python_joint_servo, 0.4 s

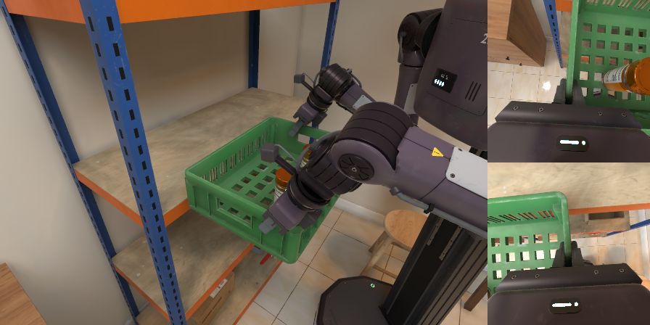R joints -7 -5 4 136 -56 -116 -93, 400 -243 549, 34 -33 -88, -69 -72 0, 10. L joints 56 45 -52 99 -74 -20 -97, 567 138 549, 36 -35 -87, -69 -72 0, 10. Torso joints 904. Camera 667 507 941, -12 -83 -55, -99 14 0
right.servo_j([-0.124, -0.079, 0.067, 2.378, -0.976, -2.027, -1.618])
right.gripper.move(0.010)
left.servo_j([0.975, 0.793, -0.901, 1.724, -1.291, -0.355, -1.697])
left.gripper.move(0.010)
torso.move(0.904)

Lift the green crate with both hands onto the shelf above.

right.servo_j([-0.135, -0.076, 0.068, 2.368, -1.005, -2.013, -1.583])
right.gripper.move(0.000)
left.servo_j([0.967, 0.798, -0.914, 1.724, -1.266, -0.359, -1.709])
left.gripper.move(0.000)
torso.move(0.936)
